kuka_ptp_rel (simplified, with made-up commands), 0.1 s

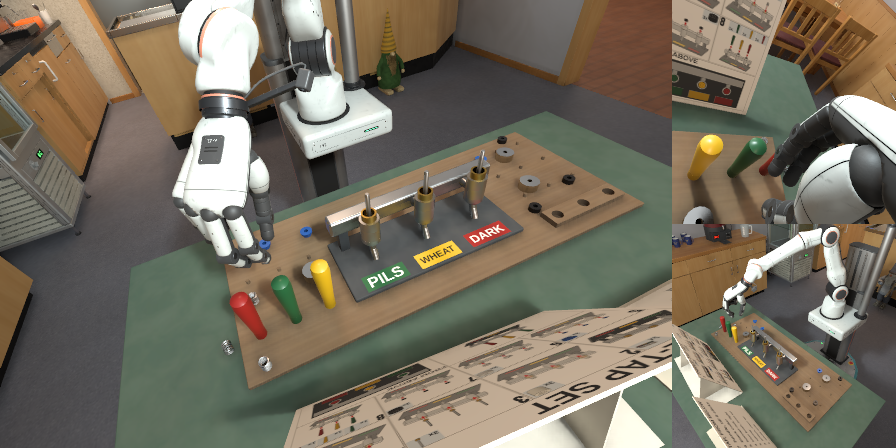R joints 29 15 102 -13 31 1, 633 -298 152, 0 2 -100, 83 -55 -1, 25, tips 21 43 177, 34 90 178, 9 90 178, -14 57 94, -30 56 84. Torso joints 462. Base. Camera 1019 -262 518, -69 16 -70, 36 92 -14

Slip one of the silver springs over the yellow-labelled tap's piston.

PTP_REL {A1 0.06, A2 1.44, A3 -0.84, A4 -6.45, A5 0.99, A6 9.32}
